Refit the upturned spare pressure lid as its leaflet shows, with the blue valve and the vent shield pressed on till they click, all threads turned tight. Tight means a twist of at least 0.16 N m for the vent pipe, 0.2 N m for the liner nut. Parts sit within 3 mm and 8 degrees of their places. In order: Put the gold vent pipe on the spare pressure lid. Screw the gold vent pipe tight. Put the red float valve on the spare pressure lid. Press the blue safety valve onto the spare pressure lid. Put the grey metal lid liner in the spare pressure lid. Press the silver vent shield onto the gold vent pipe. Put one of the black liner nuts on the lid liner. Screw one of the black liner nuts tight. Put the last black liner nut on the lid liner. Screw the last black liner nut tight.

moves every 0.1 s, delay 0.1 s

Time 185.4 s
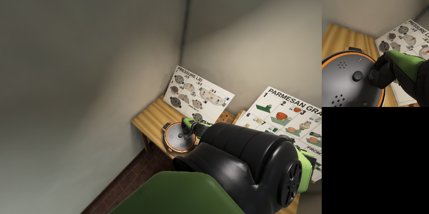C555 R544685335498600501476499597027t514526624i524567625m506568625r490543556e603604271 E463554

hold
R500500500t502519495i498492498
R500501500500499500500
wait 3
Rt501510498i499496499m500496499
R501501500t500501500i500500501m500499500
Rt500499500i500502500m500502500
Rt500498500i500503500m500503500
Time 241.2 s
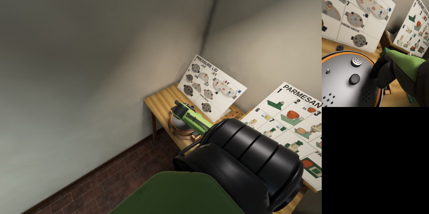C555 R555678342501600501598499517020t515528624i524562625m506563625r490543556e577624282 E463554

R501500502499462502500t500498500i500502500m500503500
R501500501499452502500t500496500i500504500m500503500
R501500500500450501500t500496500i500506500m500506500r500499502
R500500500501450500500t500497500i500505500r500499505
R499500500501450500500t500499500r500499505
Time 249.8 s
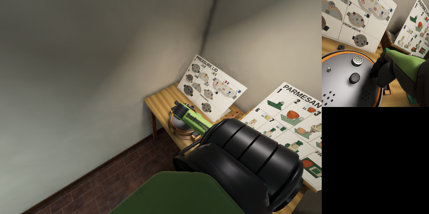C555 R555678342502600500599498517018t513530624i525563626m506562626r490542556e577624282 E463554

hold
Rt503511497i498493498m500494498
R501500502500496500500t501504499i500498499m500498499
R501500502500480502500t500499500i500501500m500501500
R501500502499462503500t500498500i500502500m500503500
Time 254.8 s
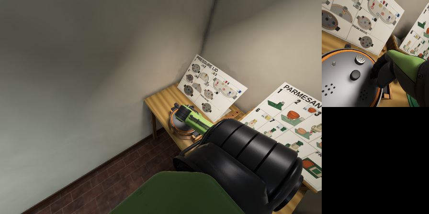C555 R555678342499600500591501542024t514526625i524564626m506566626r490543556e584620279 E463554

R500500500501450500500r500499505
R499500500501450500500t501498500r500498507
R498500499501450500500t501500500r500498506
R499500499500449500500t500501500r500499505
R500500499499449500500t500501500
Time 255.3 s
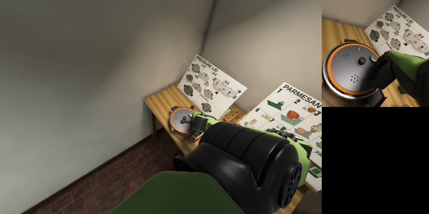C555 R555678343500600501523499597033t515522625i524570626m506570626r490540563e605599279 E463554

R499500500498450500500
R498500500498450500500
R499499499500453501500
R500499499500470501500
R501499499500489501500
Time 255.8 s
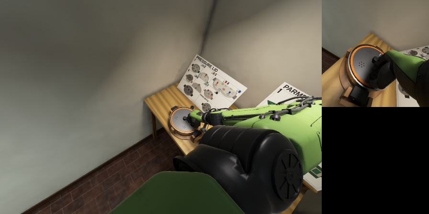C555 R555678342501600500438501579032t515523625i524570626m506570626r490540566e610575296 E463554

hold
hold
Rt500505500i500495500m500495500
Rt500506500i500494500m500494500
Rt500506500i500494500m500494500
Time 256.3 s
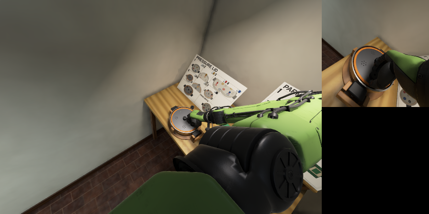C555 R555678342500600500431500572030t515524625i524569626m506569626r490540566e609573298 E463554

Rt500505500i500494500m500494500
Rt500500499i500498500m500494500
Rt500503499i499497499m500498499
R500500500t501510497i499494498m500496497r500500499
Rt501514497i499493498m500495497r500500497
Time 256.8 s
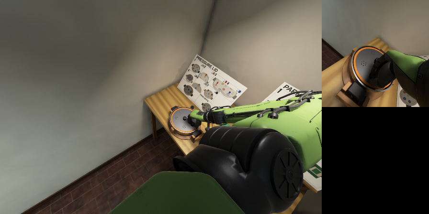C555 R555678342500600500431500572021t515527625i524564626m506563626r490540566e609573298 E463554

R500500500500503500500
R499501501499520499500r500500497
R499500501499538499500r500500497
R500500500501548500500t502514496i499493498
R501501500502550500500t503516495m500495498r500500497
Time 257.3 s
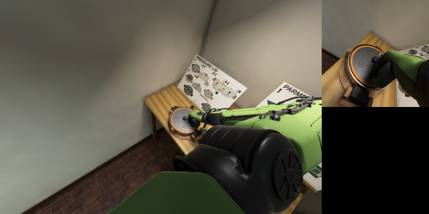C555 R555678343501600499446501584019t514529625i524563626m506562625r490540562e610577294 E463554

R500501500502550500500t503517495i498492498
R500501501501550500500i498492497r500501497
R500500502499550500500i498491497m499494498
R500500502499550500500
R500500502499550500500t504516495r500501499
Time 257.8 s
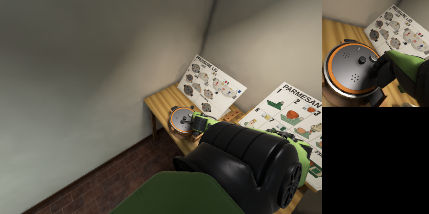C555 R555678343500600500542500591018t514529624i524563625m506562625r490541557e601605277 E463554

R501500501500549500500
R501500501501549499500
R500500501501546497500r500501499
R500500501501530497500
R500500501
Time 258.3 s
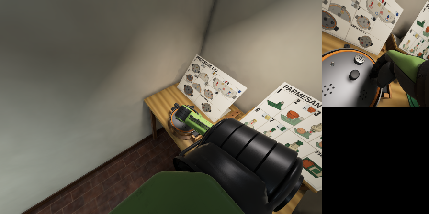C555 R555678342500600501597500525018t514530624i524563626m505562625r490542556e580623281 E463554

hold
hold
Rt502508499i499495499m500497499
R501500502500497500500t500501500i500501500m500501500
R501500502499480501500t500499500i500502500m500502500
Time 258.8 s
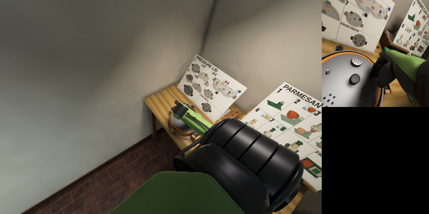C555 R555678342502600501599498515018t514529624i524563626m505562625r490543555e577624282 E463554

R501500502498461502500t500498500i500503500m500503500
R501500501499452502500t500497500i500504500m500503500
R500501499500451501500t500496500i500506500m500506500r500499503
R500501499501450500500t500496499r500499505
R499500499501449500500i500502500m501503500r500499506
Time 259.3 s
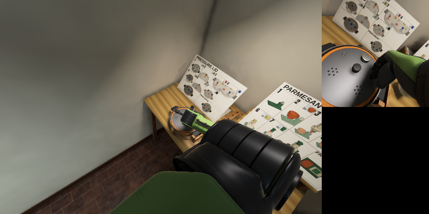C555 R555678343500600499570501571029t514524625i524569626m505567625r490542556e592614277 E463554

R499500499501450500500t501500500r500499506
R499500499500450500500i499500500r500499505
R500500500499450500500
R499500500498450500500
R498500500498450501500r500500501
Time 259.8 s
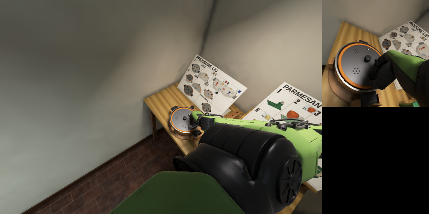C555 R555678343501600500487500599033t515523624i524571626m506570625r490541565e609587285 E463554

R499499499500453501500
R501499499501470501500
hold
hold
hold
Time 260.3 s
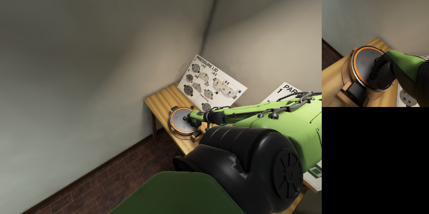C555 R555678342500600500431500572033t515523624i523571626m506570625r490541566e609574297 E463554

Rt500504500i500495500m500495500
Rt500505500i500494500
Ri500494500m500495500
Rt500504500i500494500m500494500
Rt500499500i500494500m500495500
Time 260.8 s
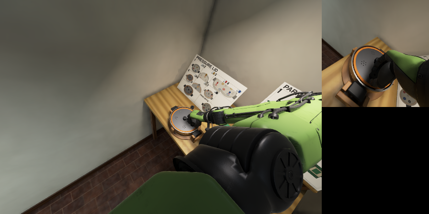C555 R555678342500600500431500572025t515526624i523566626m506566625r490541566e609574297 E463554

Ri500498500m500494500
Rt500505499i500496499m500498499
Rt501513497i499494498m500497498r500500498
Rt501518495i499492497m500495496r500500497
Rt502517495m499494497r500500497
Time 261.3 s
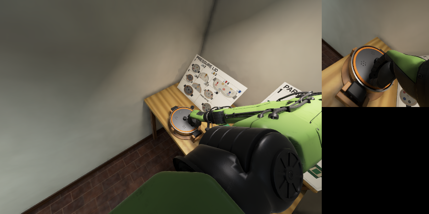C555 R555678342500600500431500573020t515527624i524562626m506561626r490541565e609574297 E463554

R499500500499503500500i499490497m499492497r500500497
R499500500499520499500i498490497r500500497
R499500500499538499500t502516496r500500497
R500500499500548500500m500495498r500500497
R500500500502550501500
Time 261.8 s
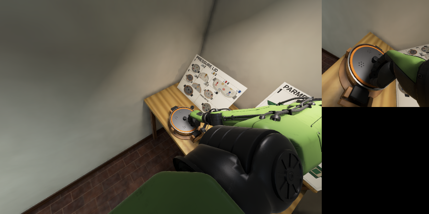C555 R555678342501600499454501589018t515528624i524562626m506560625r490541560e610578293 E463554

R500500500502550500500r500501498
R499501500501550500500
R499501501499550500500
R499500501499550500500m500494497r500501499
R500500501499549500500
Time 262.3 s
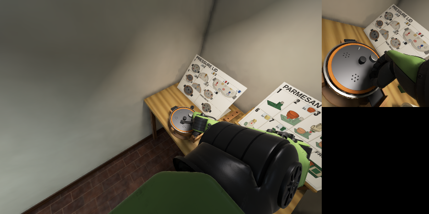C555 R555678342499600500542500591018t514529624i524562626m506561625r490542557e601605277 E463554

R500500501500549500500
R500500501501550498500t505516496r500501499
R500500501501546497500
R499500501501530497500
hold
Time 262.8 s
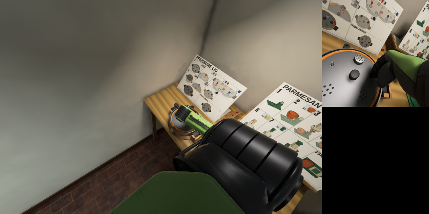C555 R555678342500600500597500525018t514529624i524562626m506561625r490543556e579623281 E463554

hold
hold
Rt502508498i499494498m500496499
R501500502500496500500t499500500i500500501m500500501
R502500503499480501500t500499500i500502500m500502500
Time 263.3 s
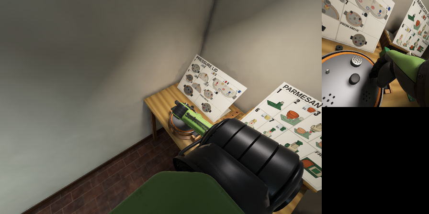C555 R555678342501600501599498515018t514529624i524563626m506562625r490543556e577624282 E463554

R501500503499462502500t500498500i500503500m500503500
R501500501499452502500t501497500i500504499m500504499
R500500499500451501500t500495500i500507500m500506500r500499502
R500501499501450500500t500495500i500505500m500505500r500499505
R499501500502450500500r500499505
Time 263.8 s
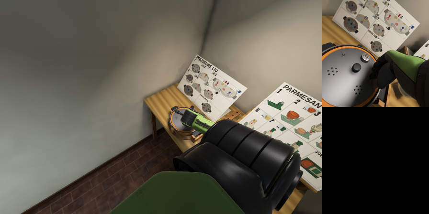C555 R555678343500600499571501571029t515524625i524568626m506568625r490543556e592614277 E463554

R499500500501450500500t501501500r500499505
R499500499500450500500r500499505
R499500499499450500500i500499499r500499504
R499500500498450500500r500499503
R499500500499451501500
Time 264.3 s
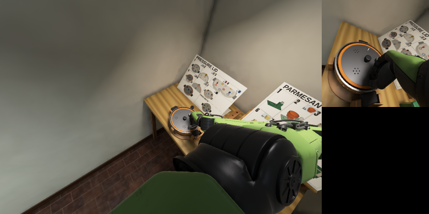C555 R555678343501600500488500599033t515523625i524571626m506570625r490541565e609588285 E463554

R500500500500454501500
R501499499501471501500
R500499499500489501500
hold
R500500500
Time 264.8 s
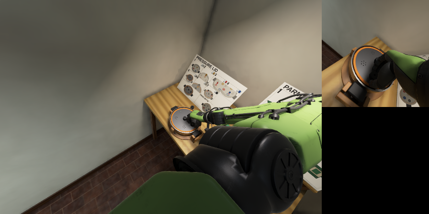C555 R555678342500600500432500573032t515523625i524570625m506570625r490540566e610574296 E463554

Rt500505500i500497500m500496500
Rt500506500i500496500m500495500
Rt500505500i500496500m500495500
Rt499500500i500496501m500495500
Ri500496501m500495500
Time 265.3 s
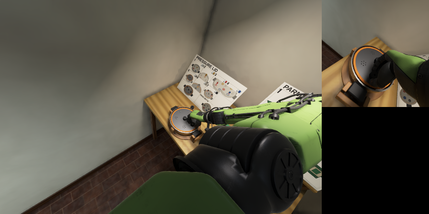C555 R555678342499600500432499574025t515527625i524566625m506566625r490540566e610574296 E463554

Ri500495500m500495500
Ri500493499m500500499
Rt500503499i500497499m500499499
Rt501511497i499496498m500495498r500500499
Rt501517496i498493498m500492498r500500497
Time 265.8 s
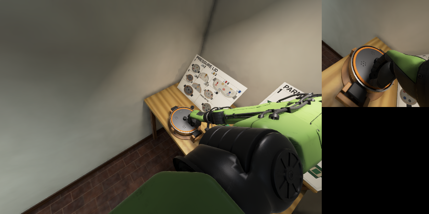C555 R555678342499600500432499574021t515526625i524561626m506562625r490540566e610574296 E463554

R500500500500503499500t501516496i498492498m500492497
R499501501499518499500r500500497
R500501501499534499500r500500497
R501500500500542500500t501516495r500500497
R501500500501545500500t502519495i499492497m499492497r500500497
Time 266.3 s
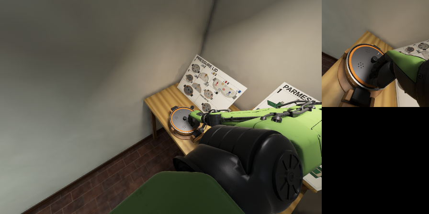C555 R555678343500600499460501592019t515527624i524561626m507561625r490540561e610578293 E463554

R501501500501545500500t502520494i498491497m499490496r500501497
R501501500501544500500t502521494i498490497
R500501500500544500500r500501498
R500500501499545500500
R500500501499544500500
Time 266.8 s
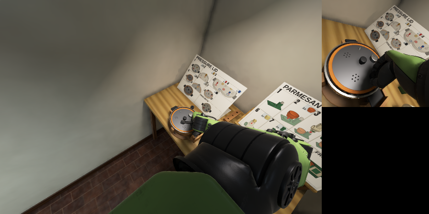C555 R555678343499600500532500595018t514528624i524561626m506562625r490541558e603602278 E463554

R501500500499544500500m500489495r499501499
R501500500499545499500
R500500500500543499500
R500500500500530499500t505520493
R500500500500517499500
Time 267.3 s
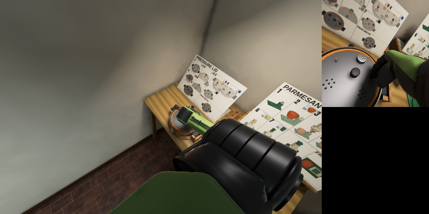C555 R555678342499600500593501538018t512529624i524560626m507563625r489543556e584620279 E463554

R500500500500511499500t508519494m499487494
R500500500500509499500
R500500500501509499500
R499500500501509499500
hold
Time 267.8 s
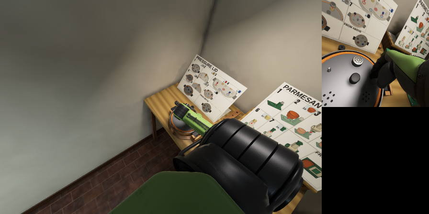C555 R555678342501600501598499519018t512528624i524560626m507562625r489543556e578623281 E463554

Rt509520494m499487495
hold
R499500500500501500500
hold
Rt506515496i498493497m499490496
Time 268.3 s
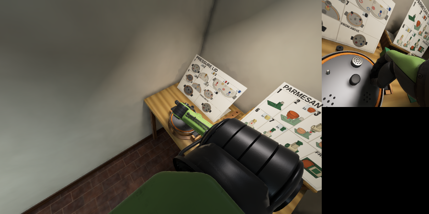C555 R555678342501600501599498516018t513528624i524560626m507563625r489543556e577624282 E463554

R499500500500500500500t502505499i499498499m500497499
Rt500499500i500501500m500501500
Rt500498500i500502500m500502500
R499500500500497500500t500497500i500503500m500503500
R500500500499483502500t500496500i500504500m500503500
R501500500499467502500t501496500i500510500m500506500r500499504
R501500500499458502500t502498500i500507499m500504499r500499505
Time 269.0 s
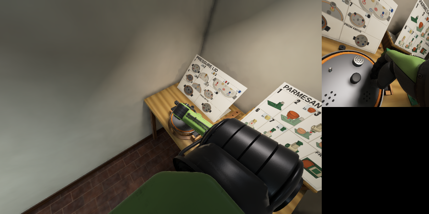C555 R555678343500600500597500526026t513525624i524564626m507567626r489543556e580623281 E463554

R500500500500456501500i500504500r501499505
R499500500500457500500r501499505
R498500499501460500500r500499505
R498500499501474500500i500499500
hold
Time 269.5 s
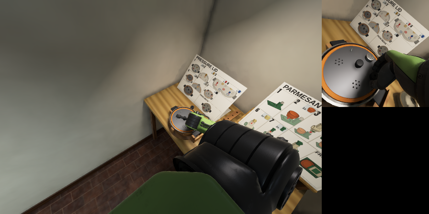C555 R555678343500600499552501585033t515523624i524571626m507571625r490540564e598609276 E463554

hold
hold
hold
R500500500500500500500
hold
R500500499
